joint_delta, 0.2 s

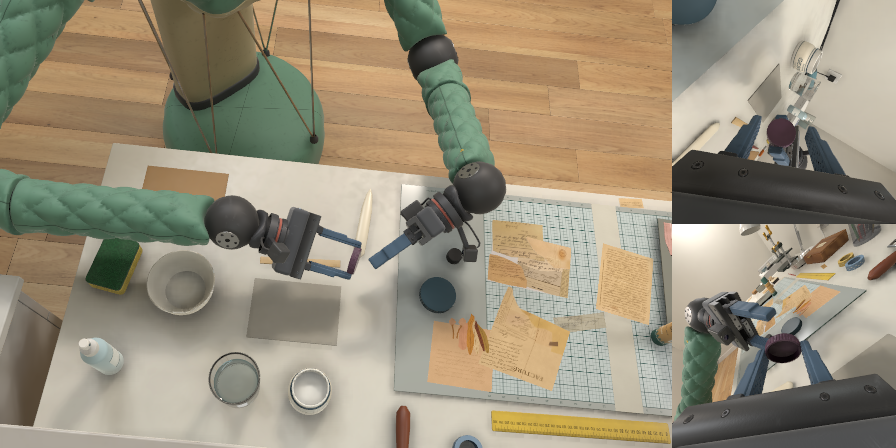R joints 31 67 -44 122 -134 18 48, 748 -275 90, 75 61 -27, 48 -78 -42, 46. L joints 43 3 -37 88 -97 73 54, 784 -239 99, -13 -92 -37, 16 -39 91, 62. Torso joints 541. Camera 962 -574 1020, -27 32 -91, 65 76 7

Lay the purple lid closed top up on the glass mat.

R500500500500500500500496 L495492489504489489506500
